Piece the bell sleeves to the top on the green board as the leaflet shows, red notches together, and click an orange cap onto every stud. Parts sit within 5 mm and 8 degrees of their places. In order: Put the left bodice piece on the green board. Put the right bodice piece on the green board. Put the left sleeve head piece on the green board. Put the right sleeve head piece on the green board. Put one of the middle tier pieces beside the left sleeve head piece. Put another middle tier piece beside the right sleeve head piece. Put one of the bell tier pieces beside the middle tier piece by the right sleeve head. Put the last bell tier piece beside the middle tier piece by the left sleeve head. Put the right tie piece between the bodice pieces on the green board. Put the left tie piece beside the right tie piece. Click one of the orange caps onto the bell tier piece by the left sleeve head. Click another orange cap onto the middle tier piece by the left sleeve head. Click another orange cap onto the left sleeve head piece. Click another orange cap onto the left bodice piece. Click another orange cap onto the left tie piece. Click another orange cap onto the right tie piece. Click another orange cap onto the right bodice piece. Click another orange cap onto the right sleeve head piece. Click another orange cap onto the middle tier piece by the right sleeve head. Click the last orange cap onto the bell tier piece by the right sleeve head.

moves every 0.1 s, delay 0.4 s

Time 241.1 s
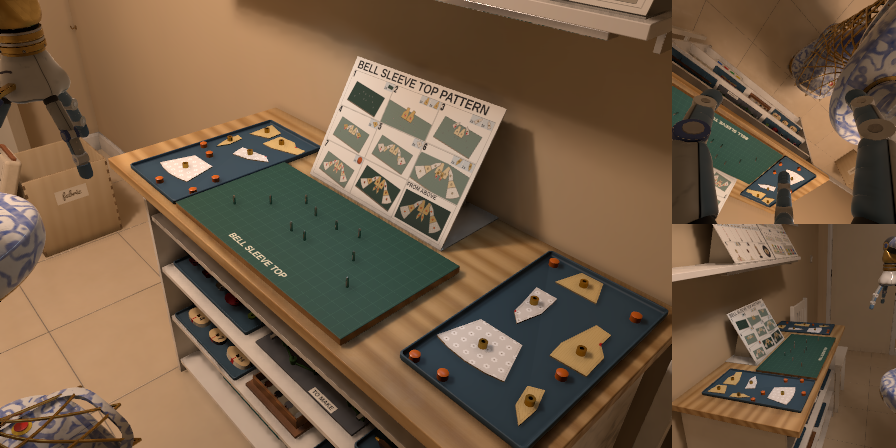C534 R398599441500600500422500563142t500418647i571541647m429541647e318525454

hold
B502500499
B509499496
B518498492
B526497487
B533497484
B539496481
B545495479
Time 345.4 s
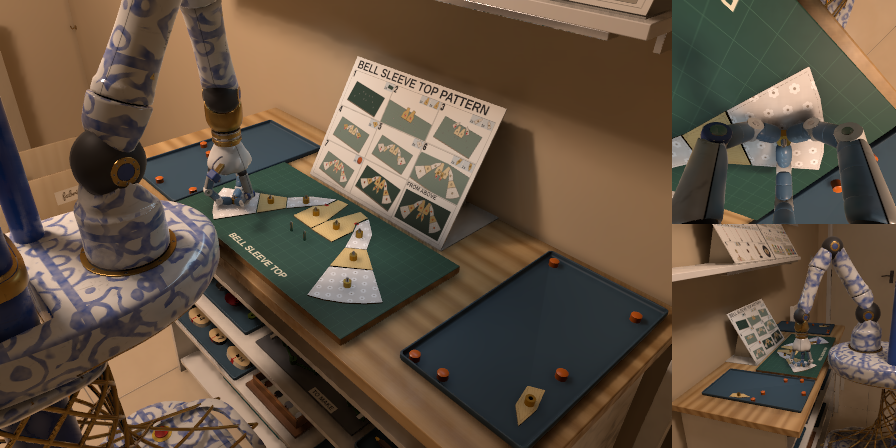C534 R444671524500600501425500566010t500487632i511506632m488507632e438536487

Rt500501499i498499499m502499499
Rt500499500i501500500m499500500
Rt500498500i501501500m499501500
Rt500498500i502501500m498501500
R500500500t500497500i502501500m498501500
Rt500495500i506504500m495503500
Rt500495500i508505500
Rt500496501i506504501m497502501
Ri502501501
R500499500m499501501
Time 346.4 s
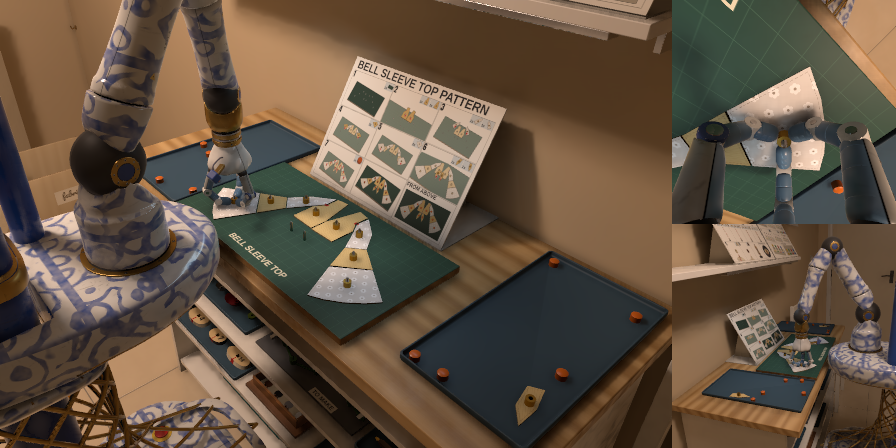C534 R444671524500600501425500566016t500484632i513507632m486508632e438536487

R500496500t500499500
R500490499
R499481499
R499475502
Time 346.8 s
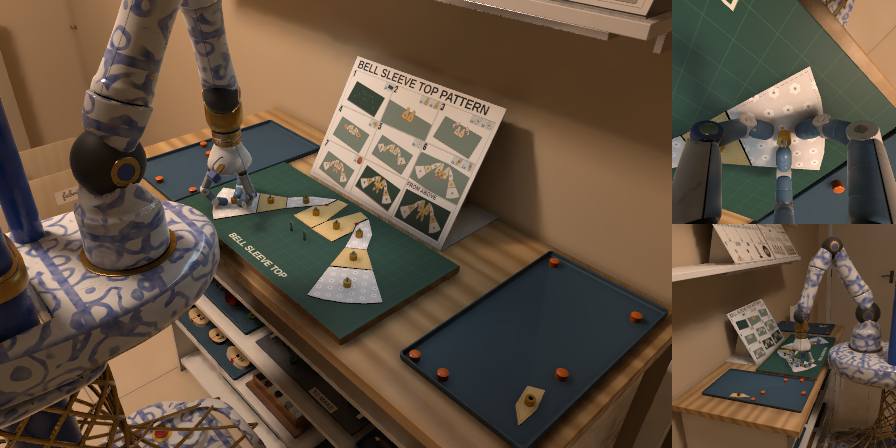C534 R444671524500600501425500566026t500479633i519511632m482510632e438536487

R498477509500501500500
R497483519
R494491536500501500500
R491497550500502500500
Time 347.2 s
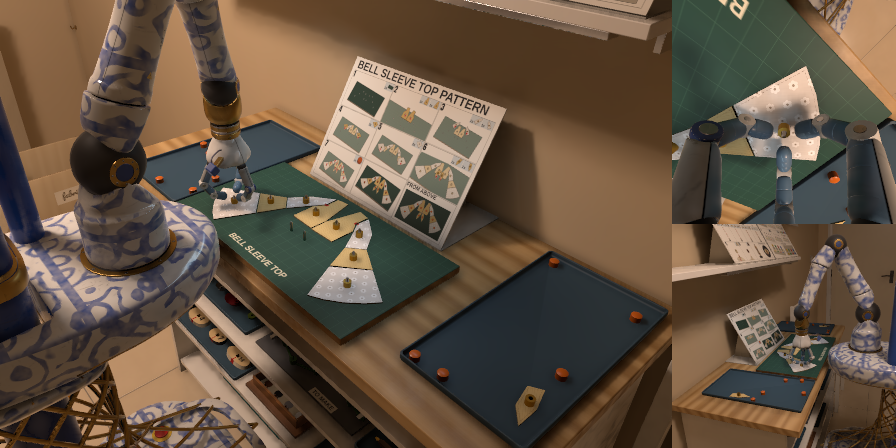C534 R444666524500600501425500566027t500478632i519511633m482511633e437534484

R489500560500503500500
R489500564500503500500
R488500565500503500500
R488500565501503500500
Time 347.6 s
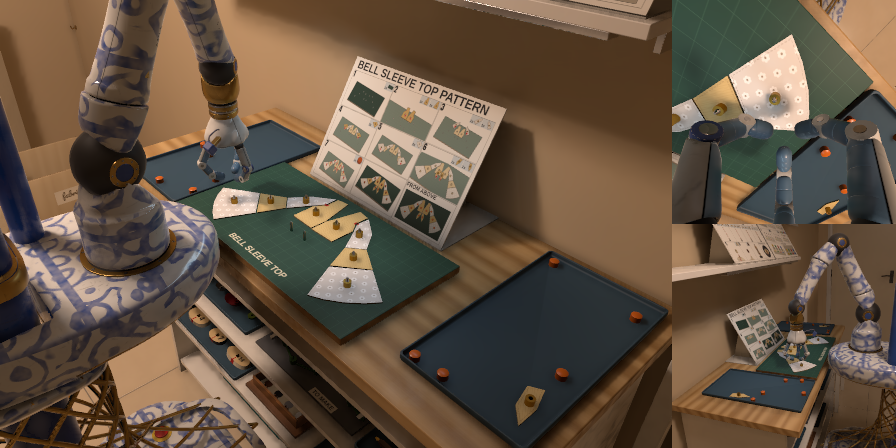C534 R442660535501600500426500567027t500478632i519511633m482511633e434533482

R488500565502503500500
R489499565502503500500
R488499565501503500500
R488500565501503500500
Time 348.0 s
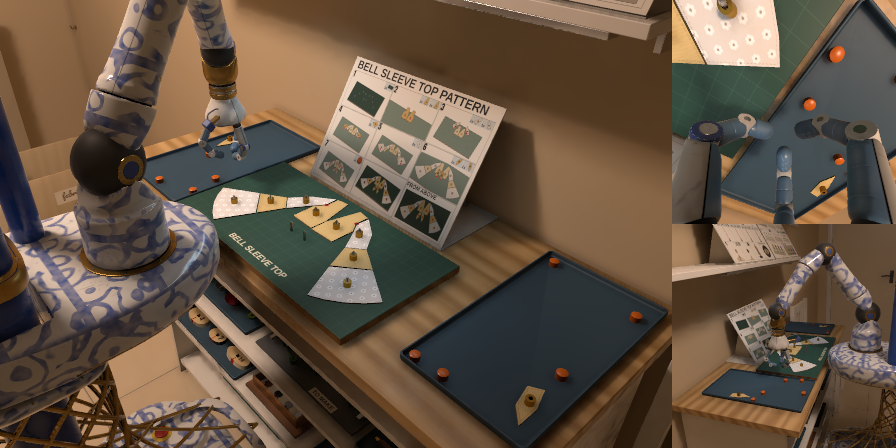C534 R437660565500600499430501571027t500478632i519511633m482511633e437545503

R488502563502503499500
R490505558502502499500
R492510545
R495513531502501500500
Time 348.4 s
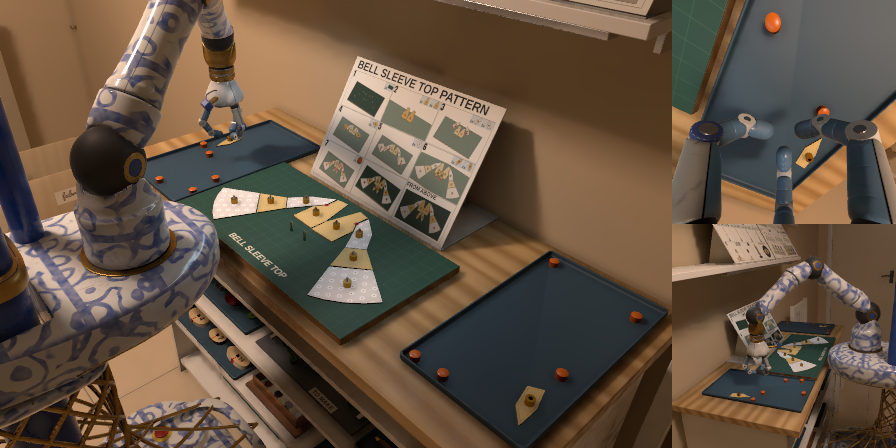C534 R432660592499600499433501574027t500478632i519511633m482511633e435560519

R497511517
R499507506
hold
hold
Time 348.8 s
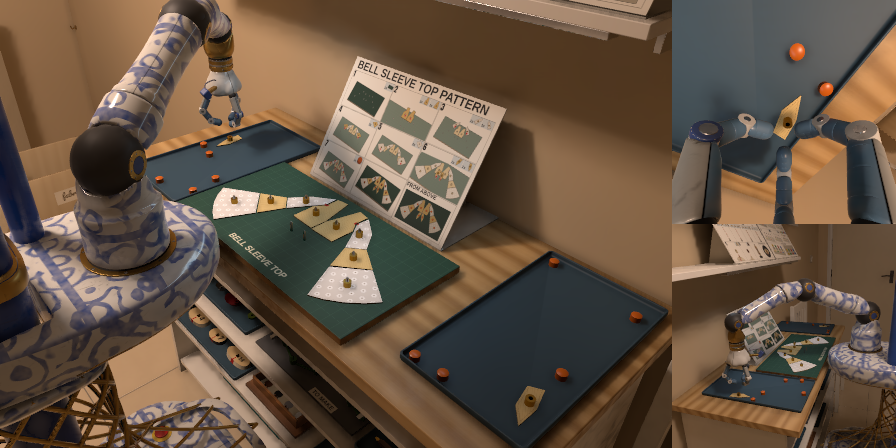C534 R429663609500600499434501575027t500478632i519511633m482511633e430576530

hold
hold
R501502500
R501505499
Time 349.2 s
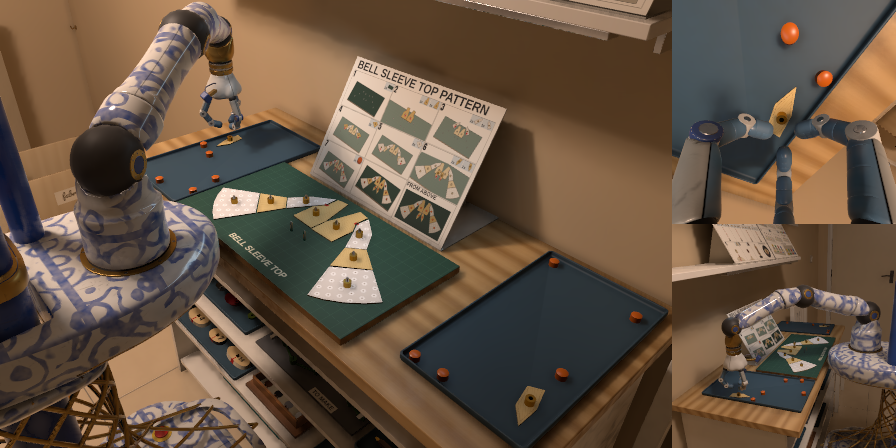C534 R429665612500600500435500576027t500478632i519511633m482511633e428582533

R501509499
R501511499
R501513499
R501513499
R501512500
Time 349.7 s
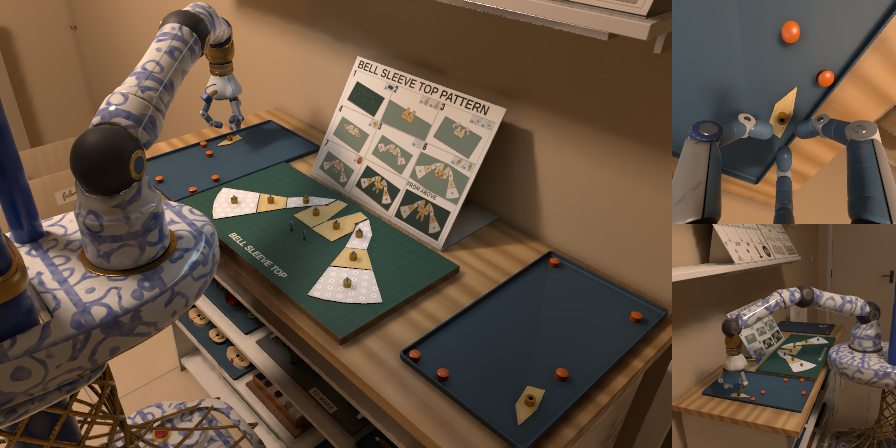C534 R429666612500600501435500576027t500478632i519511633m482511633e428582533

R500510500
R500507500
R500504500
R500502500
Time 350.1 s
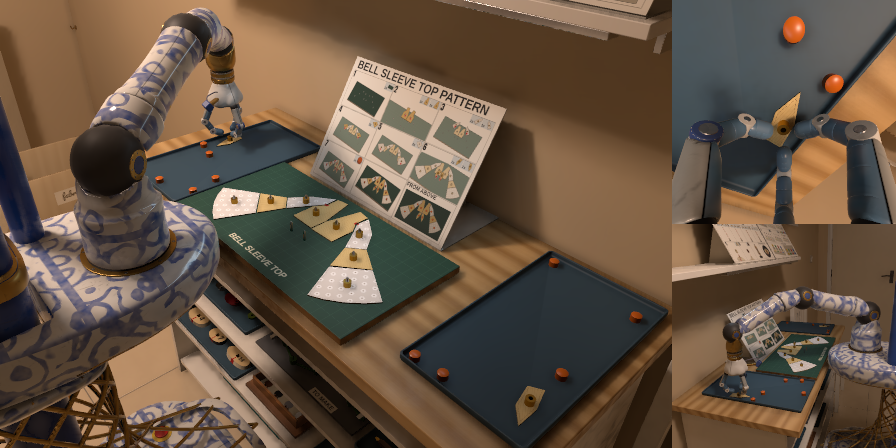C534 R429672612500600501435500576027t500478632i519511633m482511633e429585534

hold
R500500500
hold
Rt500503500i497499500m503498500
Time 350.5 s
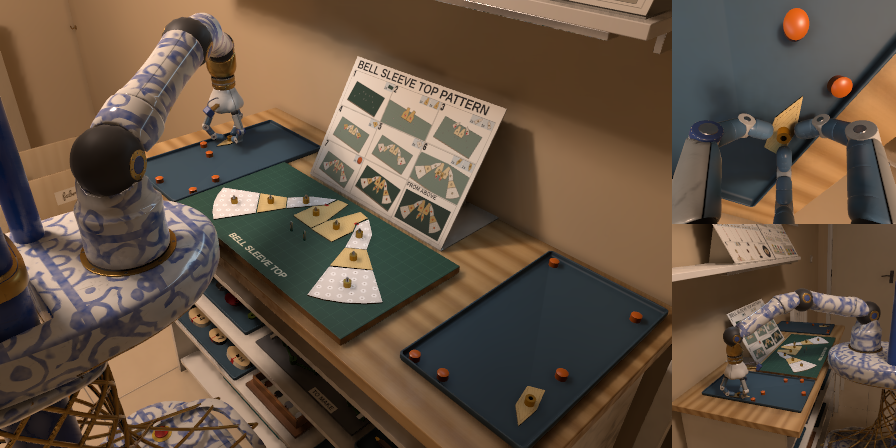C534 R429675612500600501435500576027t500478632i519511633m482511633e429586534

Rt500505500i495498500m504497500
Ri495497500m505497500
Rt500504500i496497500m505497500
Rt500504500i496497500m505498500
Rt500504500i495497500m505497500
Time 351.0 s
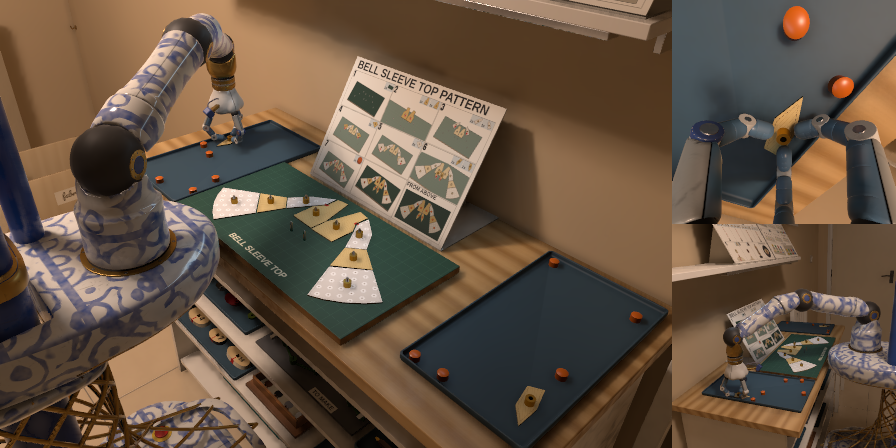C534 R429675612500600501435499576022t500481632i516510633m483509633e429586534

Rt500504500i495497500m505497500
Rt500501499i497499498m502499498
Rt500503497i494497495m506497495
Rt500505495i491495492m509495492
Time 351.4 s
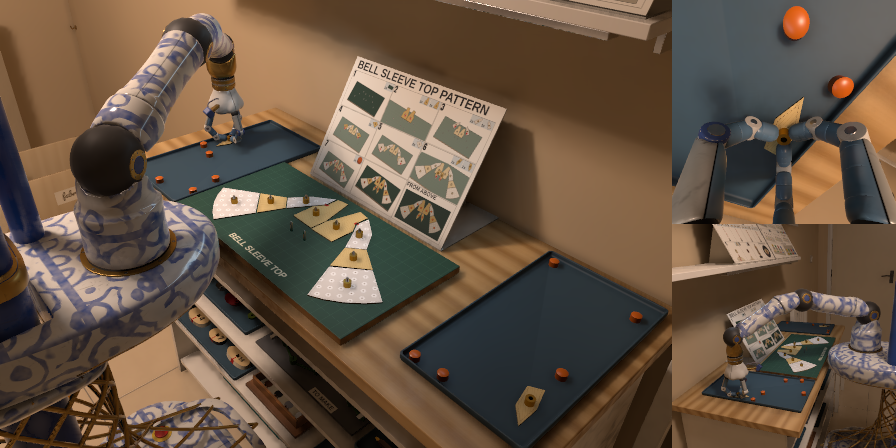C534 R429675612500600501435499576012t500485633i512507633m488507633e429586534

R500499500t500506496
R500494500
R500489500
R500480499i492495494
R501472497
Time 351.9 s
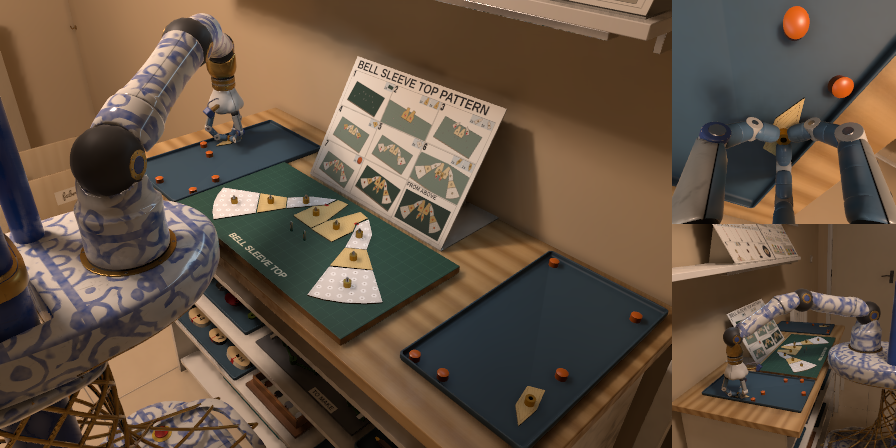C534 R429675612500600501435499576010t500486632i511506633m489506632e429586534

R505470490499500500500
R509474480
R516483465
R523493452500499500500
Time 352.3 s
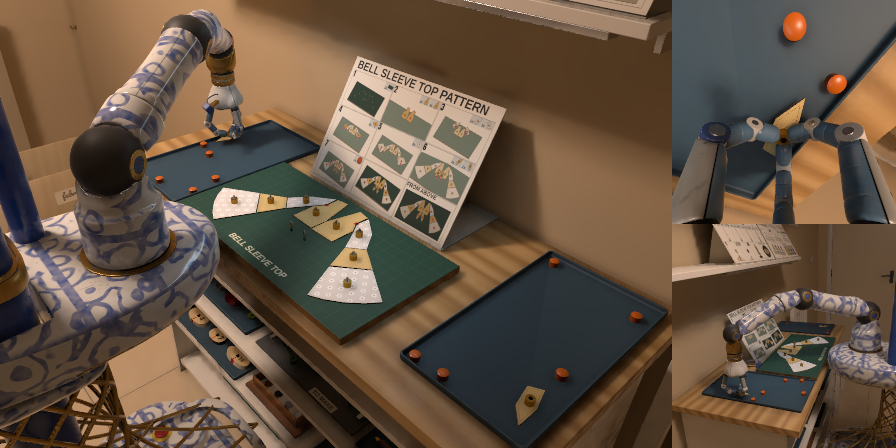C534 R429669612500600501435499576009t500486632i511506632m490506632e429582532

R527498443500498500500
R528499439499498500500
R528500438498498501500
R528500438498498501500
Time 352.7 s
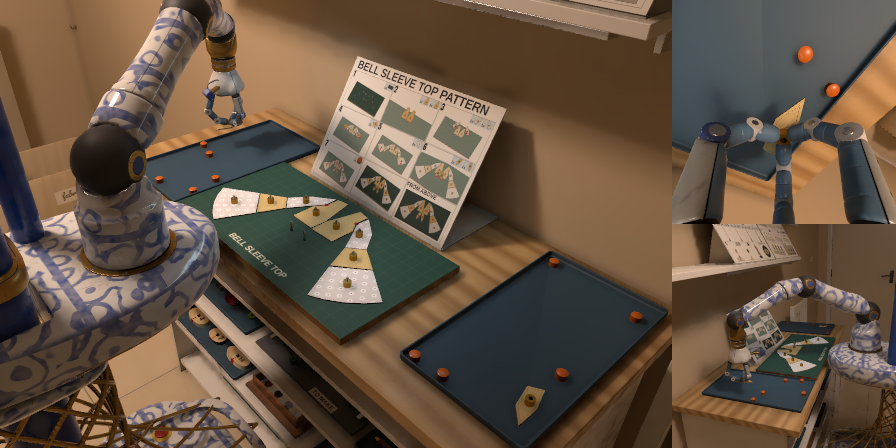C534 R434660601500600501435500576009t500486632i511506632m490506632e435565523

R528500439499498500500
R528500438499498500500
R529500438499498500500
R529500438
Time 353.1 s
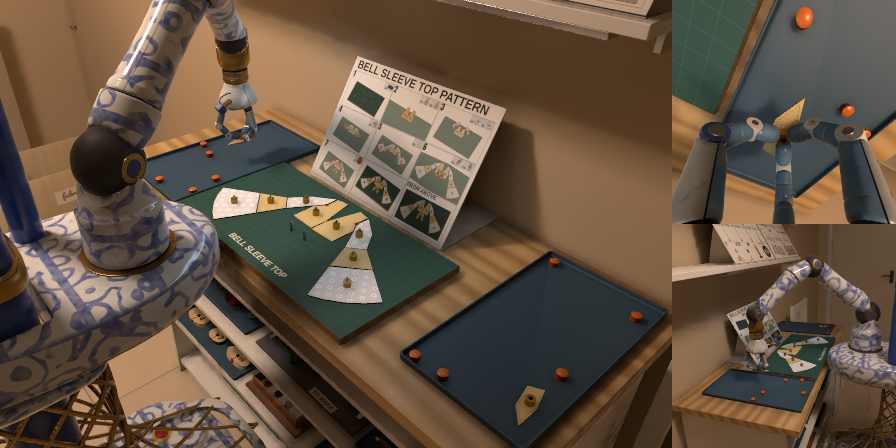C534 R444660579500600501433499574009t500486632i511506632m490505632e440553510

R528500438499498500500
R528500438
R528500438498498501500
R528500439498498501500
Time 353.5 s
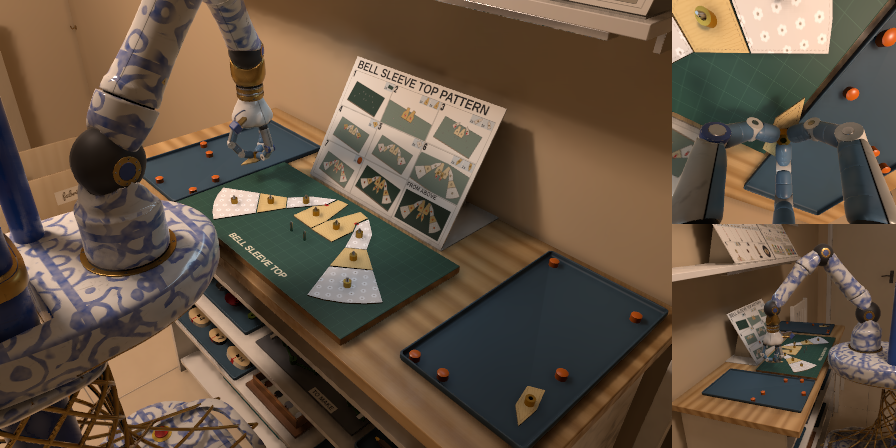C534 R456660551501600501431500572009t500486632i511506632m490505632e444540490

R528500439499498500500
R528500438499498500500i492494494m508497495
R527501440499498500500
R525502445
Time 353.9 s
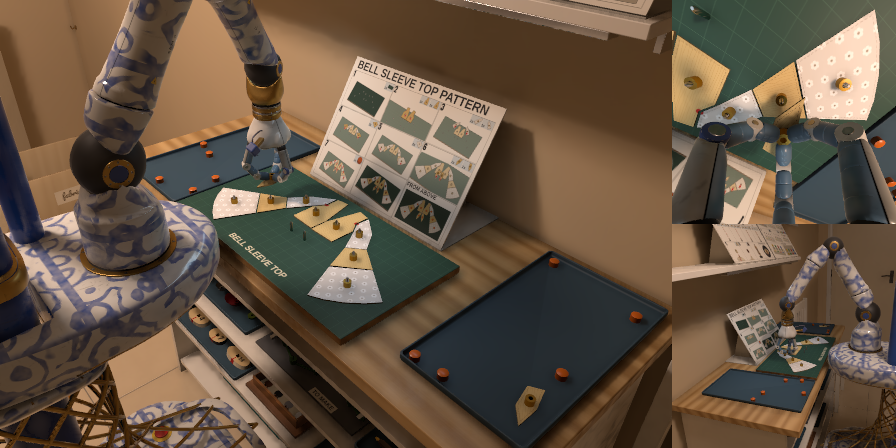C534 R468660525500600501429499570009t500486632i511506632m490505632e445534476

R519506457499499500500
R513509471499499500500
R507509485
R503505494
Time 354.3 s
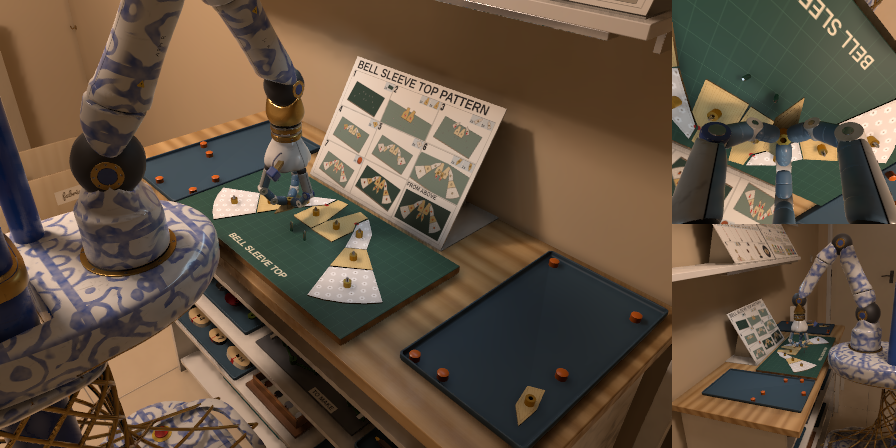C534 R479660500500600501427499568009t500486632i511506632m490506632e445532464

R500502499
hold
hold
hold
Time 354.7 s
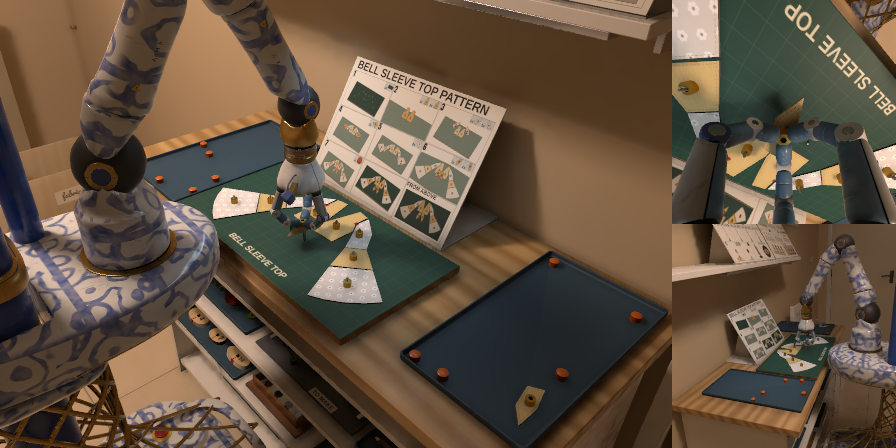C534 R484663490500600501426499567009t500486632i511506632m490506632e448533461

R501501502500499500500
R501503503500498500500
R501504502500498500500
R501503501
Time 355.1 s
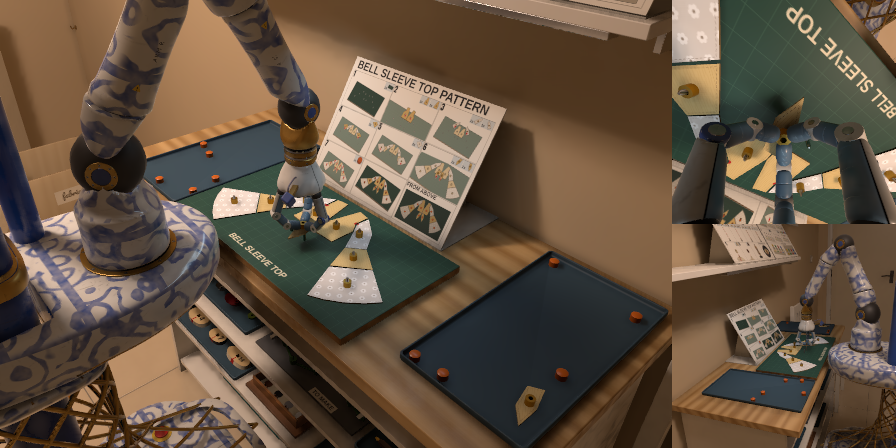C534 R484664489500600500426500567009t500486632i511506632m490506632e448533461

R500503500
R500505500
R500507500
R500508500
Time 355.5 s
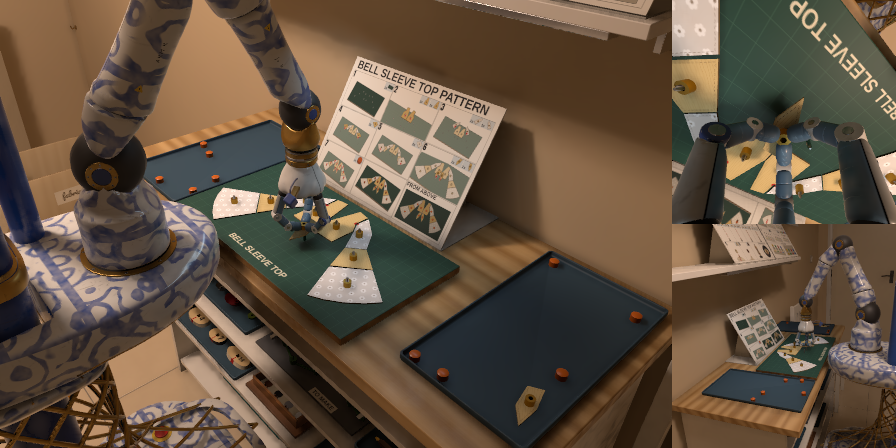C534 R484665490500600500425500566009t500486632i511506632m490506632e450534462

R500508500
R500509500
R500509500
R500507500
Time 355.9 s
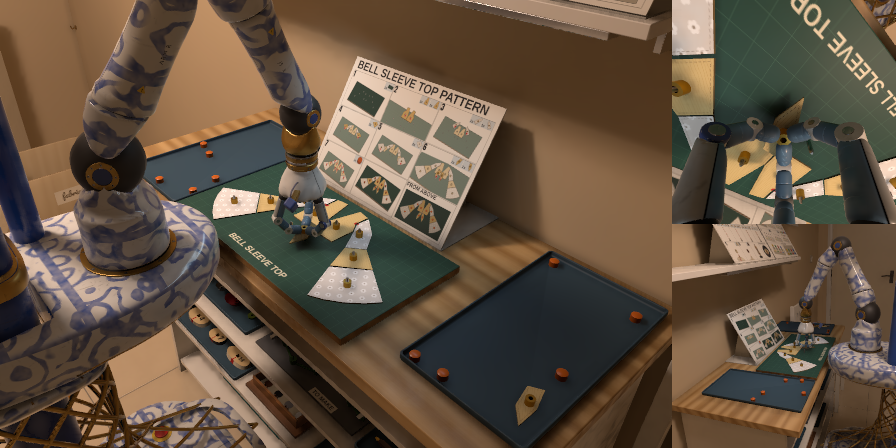C534 R484668490500600500425500566009t500486632i511506632m490506632e451535463

R500503500500499499500
hold
R500501500500500500500
hold
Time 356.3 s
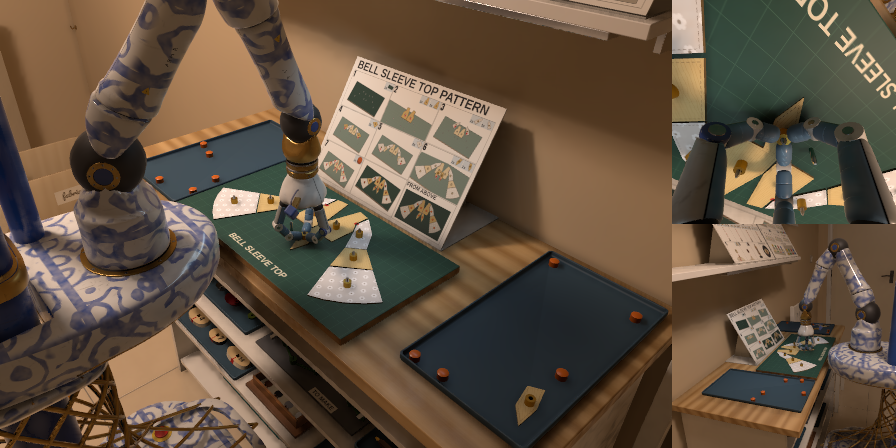C534 R484672490500600500425500566009t500486632i511506632m490506632e455537464

Rt500504498i494495496m505497497
Rt500501499i498498498m502499499
Rt500499500i501500500m499500500
Rt500499500i501501500m499501500
Rt500498500i501501500m498501500
Rt500497500i502501500m498502500
Rt500494500i506503500m494504500
Rt500492501i508505501m492505501
Ri508505501m492505501
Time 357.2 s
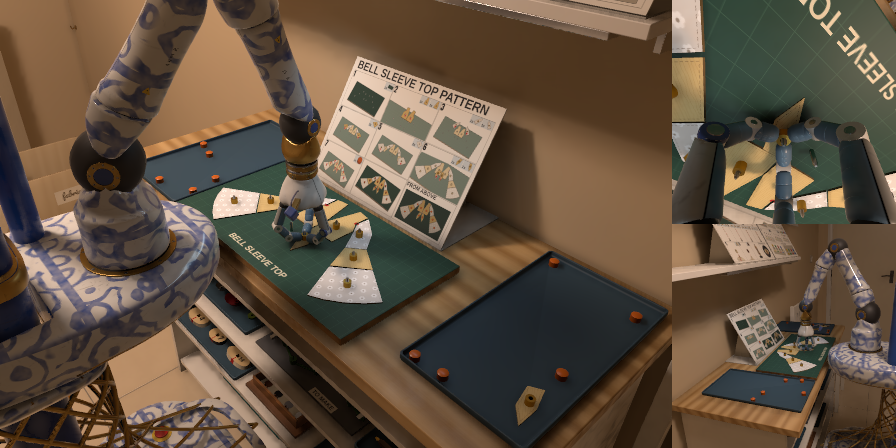C534 R484672490500600500424500565012t500485632i512507632m488506632e454537464

Rt500495501m493504501
R500499500t500499500i504503501m495503501
R500495500t500502500i502502502
R499488500t500503500i500500501m500500501
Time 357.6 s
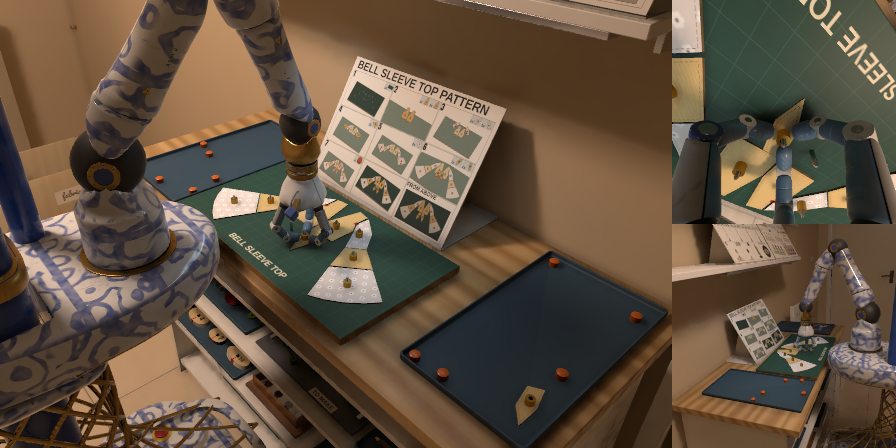C534 R484672490500600500424500565025t500478632i518510632m483510632e455537464

R499478500i497498500m503498500
R500472500
R500475500
R500482500
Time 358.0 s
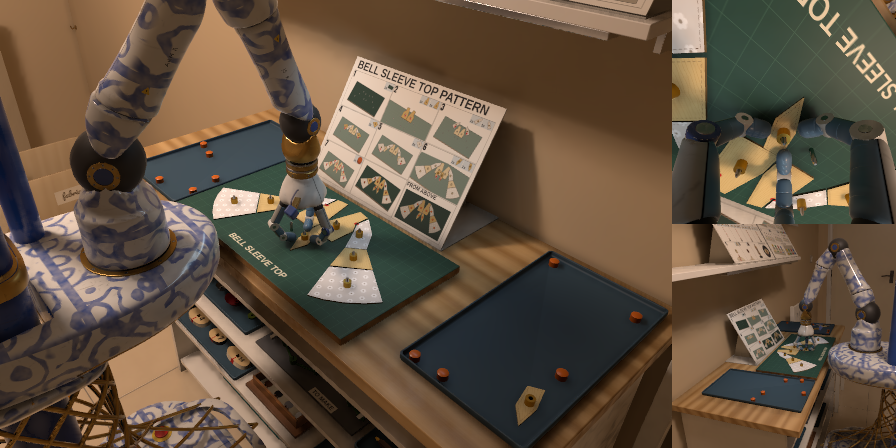C534 R484669490500600500424500565033t500477633i522513633m478513633e453536463

R501490500
Rm501500500
hold
R500500500
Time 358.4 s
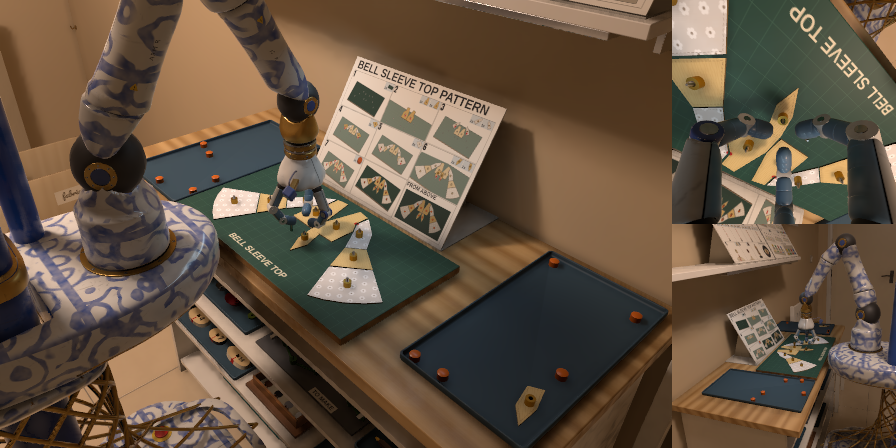C534 R484660490501600500424500565028t500478633i519511633m481511632e446532461

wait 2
B500496500
B501486500
B501474500
B502467500
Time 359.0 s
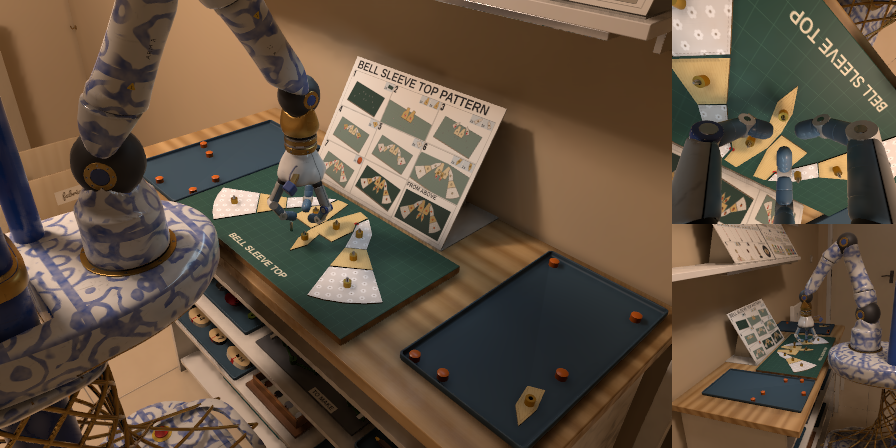C534 R484659490500600500424500565027t500478633i519511633m482511632e444531460

B501468500
B501478500
hold
hold
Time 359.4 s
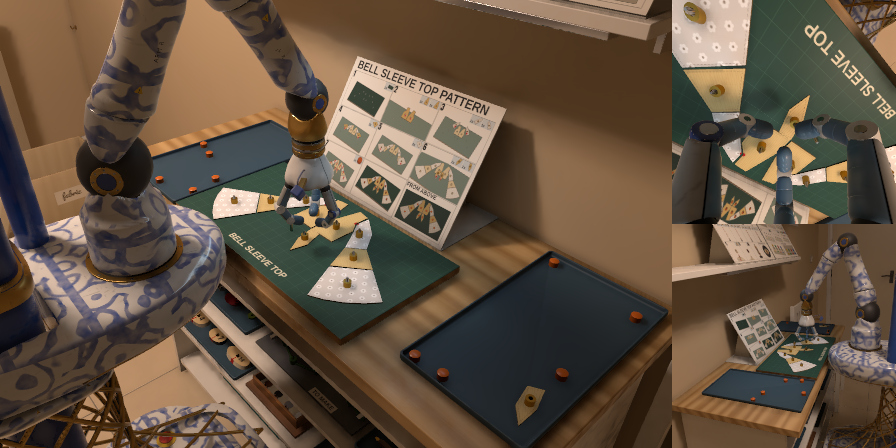C534 R490659484500600500424500565027t500478633i519511633m482511632e450531453

hold
hold
hold
hold
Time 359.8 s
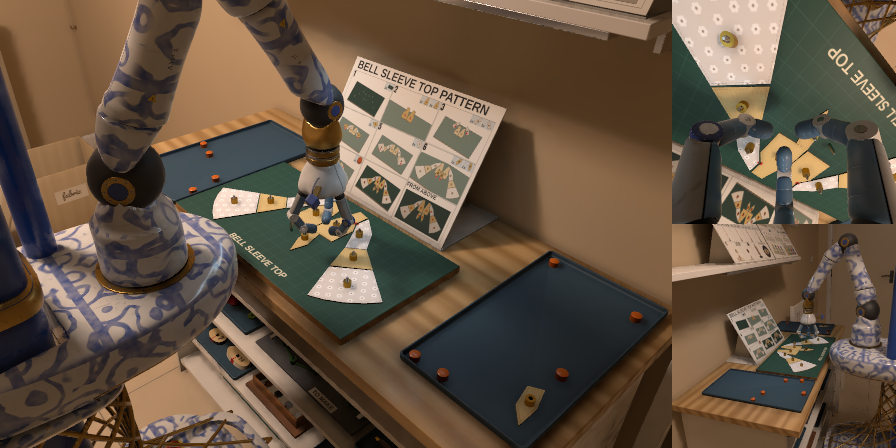C534 R494659480500600500424500565027t500478633i519511633m482511632e454531449

hold
R503500497500501500500
R507500492500502500500
R516500480500506500500
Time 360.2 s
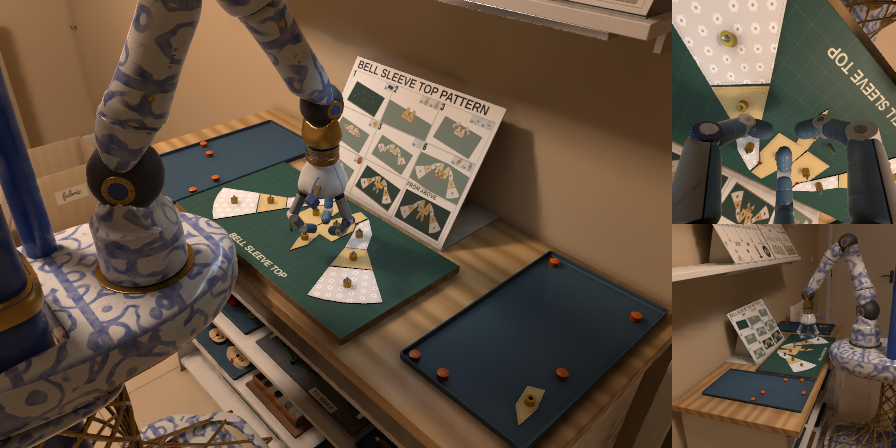C534 R494659480500600500424500565027t500478633i519511633m482511632e454531449

R526499469500509500500
R536499458500512500500
R541500452500514500500
R544500449500515500500
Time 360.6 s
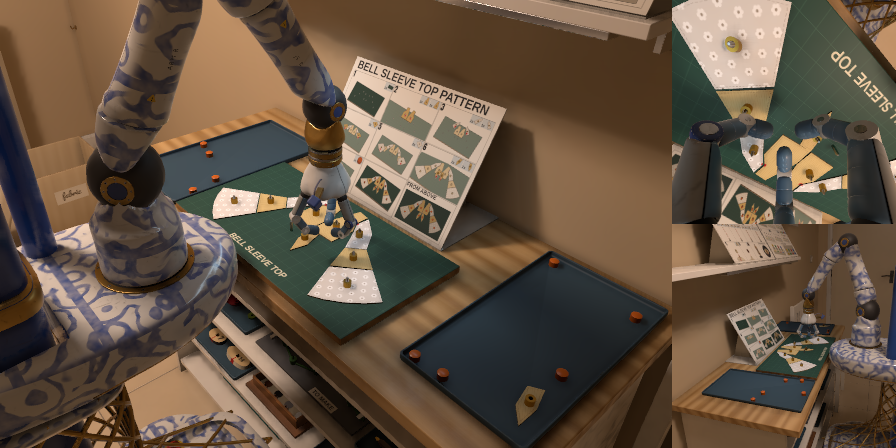C534 R496659477500600500426500567027t500478633i519511633m482511632e454532449

R544500448499515500500
R545500447499516499500
R544500447499516499500
R544499448499516499500
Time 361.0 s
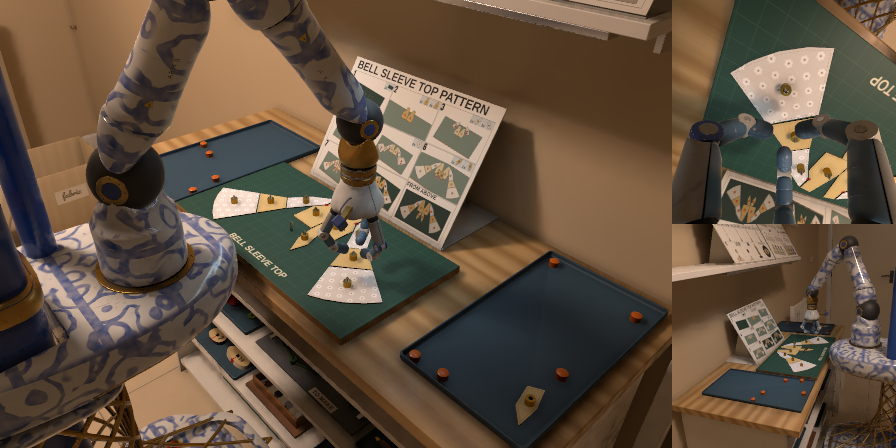C534 R513659457500600501441499581027t500478633i519511633m482511632e462535440

R544499449499515499500
R544500449500515499500
R545500448500515499500
R545500448499515499500
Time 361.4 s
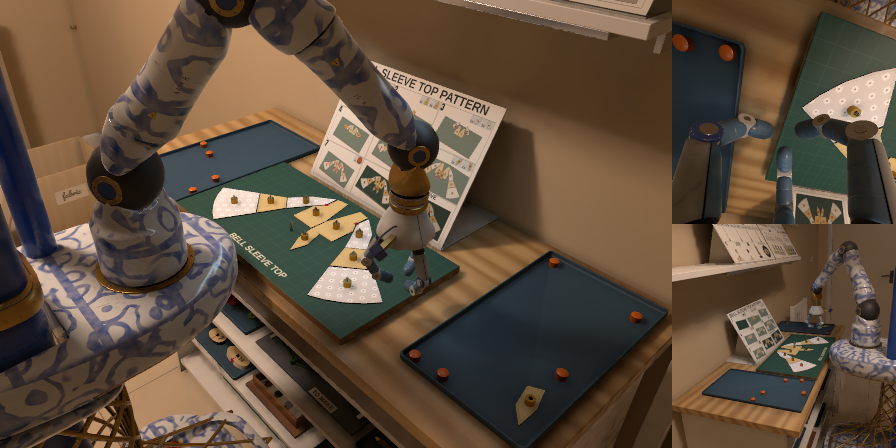C534 R529659438499600501459499591027t500478633i519511633m482511632e468540434

R544500449499515499500
R544503451499515499500
R541507454499514499500
R533512464499511499500
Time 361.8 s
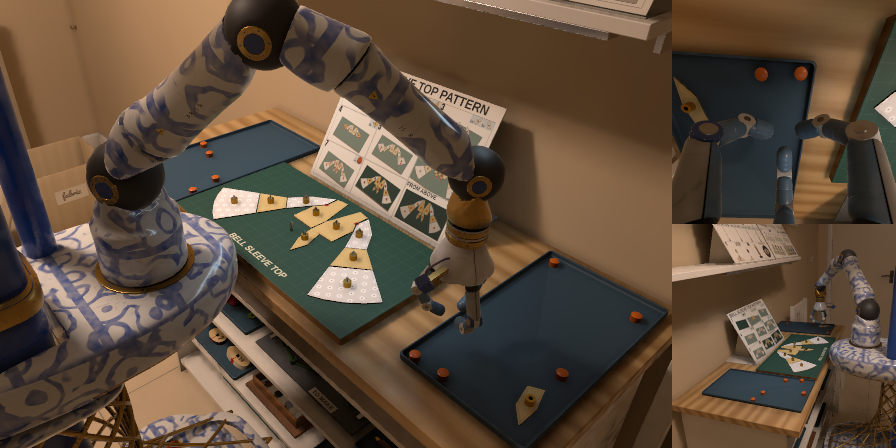C534 R548659416499600501479499598027t500478633i519511633m482511632e478550425

R522515476499508499500
R512513488
R506509496
R502503500500500499500
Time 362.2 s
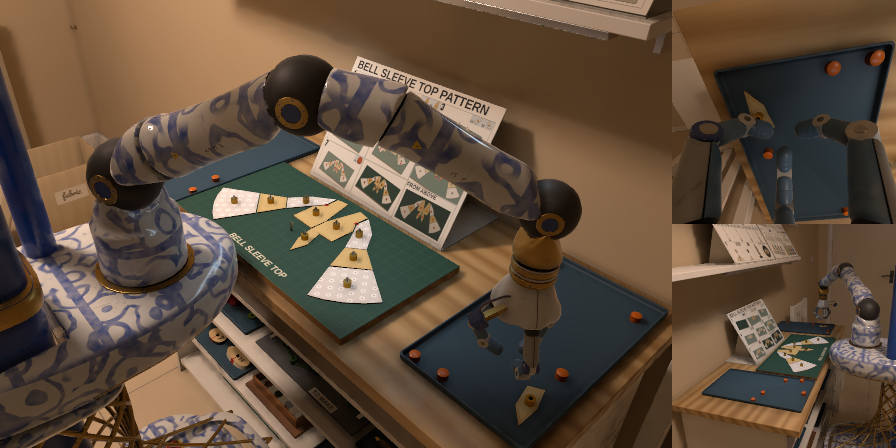C534 R566661394499600501501499600027t500478633i519511633m482511632e492573416

hold
hold
hold
R501503500
